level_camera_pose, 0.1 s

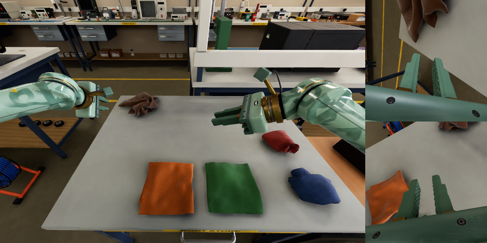R 103 270 301, -77 53 34, 40 0 91, 20. L -307 327 446, 0 70 71, 0 71 -70, 20. Base. Head 0 43. Camera 1269, 0 68 73, 100 0 0
R526567325423553534540500591020 L423582361500570571500571430020 B500500500 E500500

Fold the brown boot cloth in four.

R526567325423553534541500591020 L423582362501570571496571430038
